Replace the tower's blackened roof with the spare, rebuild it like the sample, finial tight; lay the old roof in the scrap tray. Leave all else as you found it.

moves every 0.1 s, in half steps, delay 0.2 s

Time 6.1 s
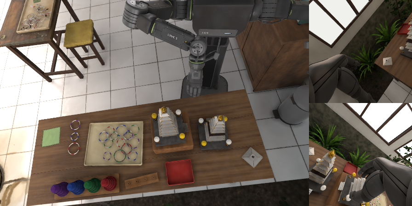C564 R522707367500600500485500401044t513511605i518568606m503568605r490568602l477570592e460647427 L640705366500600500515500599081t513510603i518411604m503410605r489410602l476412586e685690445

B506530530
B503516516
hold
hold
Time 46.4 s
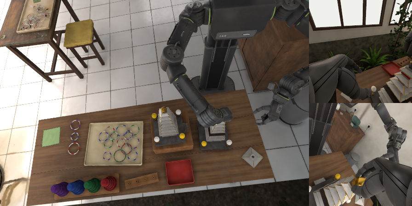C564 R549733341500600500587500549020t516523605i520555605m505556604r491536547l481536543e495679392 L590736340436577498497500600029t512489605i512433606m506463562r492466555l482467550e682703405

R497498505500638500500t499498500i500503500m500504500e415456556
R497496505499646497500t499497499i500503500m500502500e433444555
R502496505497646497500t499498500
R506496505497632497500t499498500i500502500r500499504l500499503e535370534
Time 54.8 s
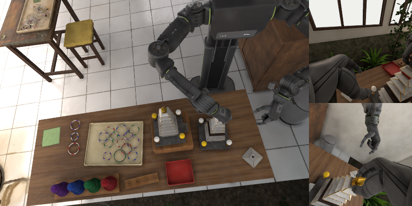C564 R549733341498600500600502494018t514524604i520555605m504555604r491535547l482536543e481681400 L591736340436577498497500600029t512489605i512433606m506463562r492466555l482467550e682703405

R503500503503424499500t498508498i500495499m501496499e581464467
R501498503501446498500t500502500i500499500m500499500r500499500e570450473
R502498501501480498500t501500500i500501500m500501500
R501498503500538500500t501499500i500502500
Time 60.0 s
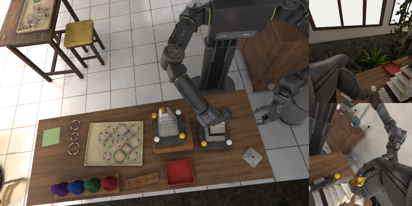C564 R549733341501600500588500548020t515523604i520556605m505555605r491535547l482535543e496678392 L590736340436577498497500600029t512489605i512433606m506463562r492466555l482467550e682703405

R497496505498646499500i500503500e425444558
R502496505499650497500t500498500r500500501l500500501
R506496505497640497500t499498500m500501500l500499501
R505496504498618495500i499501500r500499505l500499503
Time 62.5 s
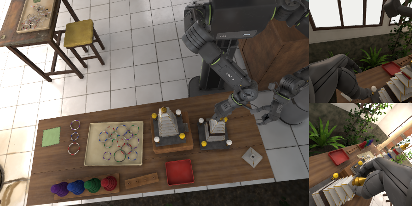C564 R550733341500600500408500460018t513524604i520554605m506556605r492534551l482533546e521652394 L591736340436577498497500600029t512489605i512433606m506463562r492466555l482467550e682703405

R498500504501352498500e331566517
R498498504501352498500
R498498504499352497500
R498498504498352499500r500501499l500501499e392562534
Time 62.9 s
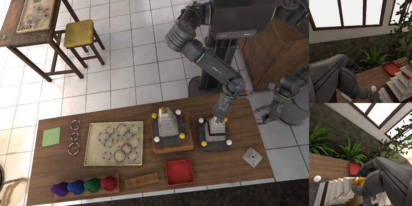C564 R550733341500600501459501409018t513524604i520554605m506555605r492534548l482534544e501653398 L591736340436576498497500600029t512489605i512433606m506463562r492466555l482467550e682703405

R498498504499358497500
R497498501499364497500e439574514
R498498499497366497500e458594500
R498498499498364495500
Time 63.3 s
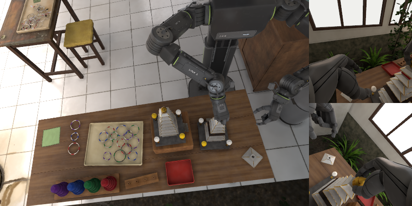C564 R549733341498600502538502408018t513524604i520554605m506556605r492535547l482535543e482663403 L590736340436577498497500600029t512489605i512433606m506463562r492466555l482467550e682703405

R500498500500360496500
R500498500503354495500e547582456
R502498501503364495500e570552449
R503498503503384495500
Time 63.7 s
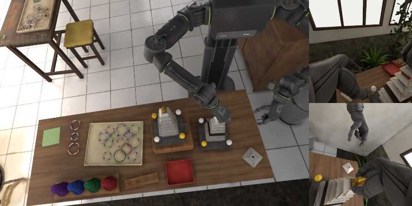C564 R549732341497600500591502458018t514524604i521555605m506555605r492535547l482535543e478677402 L590736340436577498497500600029t512489605i512433606m506463562r492466555l482467550e682703405

R503498503503406495500e578510455
R504500506503418497500t498510497i498493498r499501499e585474460
R503498503503438499500e574456473
R503496503
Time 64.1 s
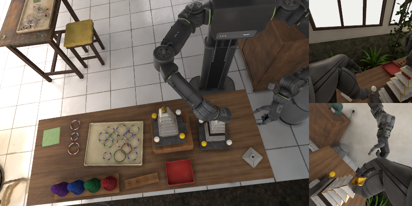C564 R549733341499600499598501518018t514525604i521555605m506555605r492535547l482535543e487684395 L590736340436577498497500600029t512489605i512433606m506463562r492466555l482467550e682703405

R501494503
R501492503
R501490503
R501490503e510490498
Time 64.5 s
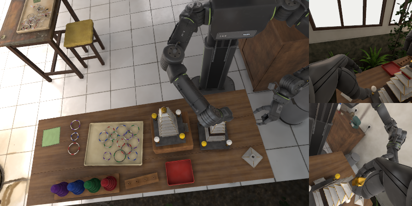C564 R549733341500600500587500549018t513524604i520554605m506555605r491536547l482535543e496678392 L590736340436577498497500600029t512489605i512433606m506463562r492466555l482467550e682703405

R501492503
hold
hold
hold
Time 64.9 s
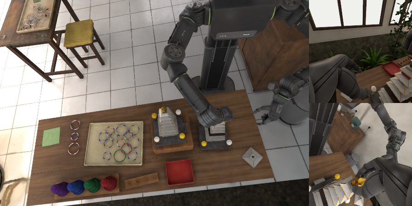C564 R549731341500600500587500549018t513524604i520554605m506555605r491536547l482535543e496677391 L590736340436577498497500600029t512489605i512433606m506463562r492466555l482467550e682703405

hold
hold
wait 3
R498474504e508480502 L474490504
R495448506500504500500e502458510 L445480505
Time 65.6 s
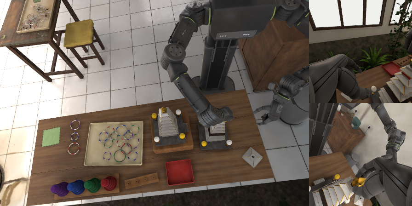C564 R549731341500600500587500549018t512524604i520554605m506555605r491536547l482535543e497676391 L590736340436577498497500600029t512489605i512433606m506463562r492466555l482467550e682703405

R482424516500518500500e478440523 L409464507
R466420526500530500500e448440540 L387452507
R450430537500542500500e425448553 L373446508
R441446541500546500500e412466561 L375450509
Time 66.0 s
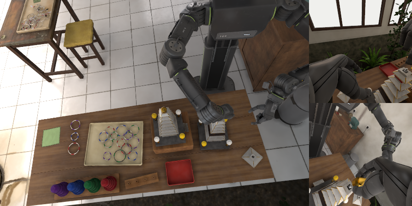C564 R548723342500600500589500545018t512524604i520554605m506555605r491536547l482535543e496671393 L582733340436577498497500600029t512489605i512433606m506463562r492466555l482467550e678703401

R437462546500548500500e408484566 L396470507
R437470546501548498500e408494570 L423494504
R436478548501548498500e412506572 L456504504
R436484548500548500500e417510576
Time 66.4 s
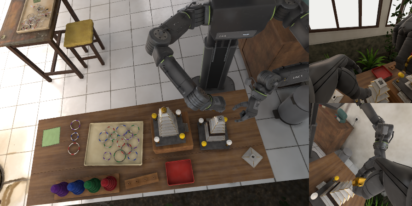C564 R539715348500600500598500521018t512524604i520554605m506555605r491536547l482535543e483664403 L563726341436577498497500600029t512489605i512433606m506463562r492466555l482467550e663701391

R436490548500548500500t501512497i499495499 L496502505
R435494550500548500500
R435498550502550501500
R434502549502550501500
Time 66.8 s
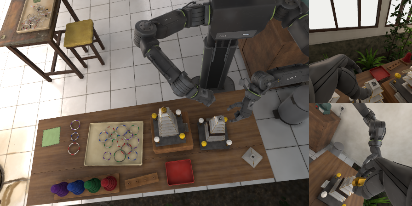C564 R528713355500600499600500495018t512524604i520554605m506555605r491536547l482535543e468665416 L559727341436577498497500600029t512489605i512433606m506463562r492466555l482467550e658702389

R434504547502548501500
R434506547500548500500e448544584
R436506548500548500500
R436510548500548500500
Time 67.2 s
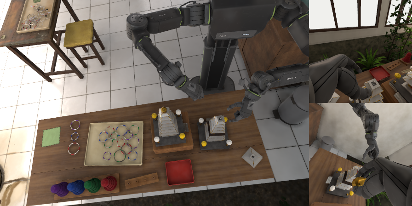C564 R518713363500600500595500467018t512524604i520554605m506555605r491536547l482535543e458668430 L559727341436577498497500600029t512489605i512433606m506463562r492466555l482467550e658702389

R436510548500548500500
R436514548500548500500
R436514548502548501500
R436516548502548501500
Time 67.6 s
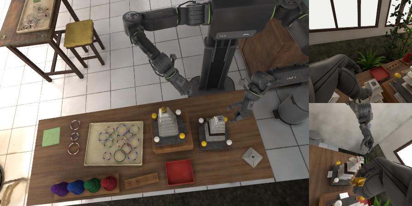C564 R507715370500600500582499443018t512524604i520554605m506555605r491536547l482535543e451677445 L559727341436577498497500600029t512489605i512433606m506463562r492466555l482467550e658702389

R437516546502548501500
R437518546500548500500
R434520549499548502500
R432520552501544503500
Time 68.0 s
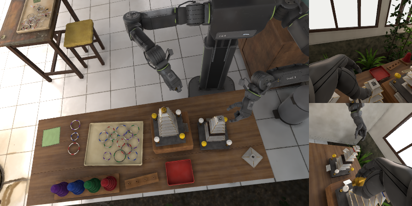C564 R496718378501600500564500423018t512524604i520554605m506555605r491536547l482535543e448688458 L559727341436577498497500600029t512489605i512433606m506463562r492466555l482467550e658702389

R438514549501534503500e509542570
R449508538502520501500e508520554
R469502525
hold
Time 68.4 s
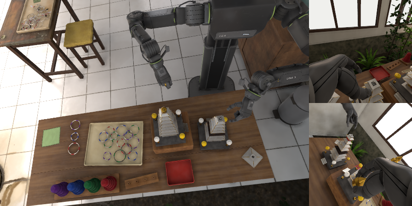C564 R486721385500600500545499411018t512524604i520554605m506555605r491536547l482535543e450699471 L559727341436577498497500600029t512489605i512433606m506463562r492466555l482467550e658702389

hold
R501498503t502512497i499495498
hold
hold
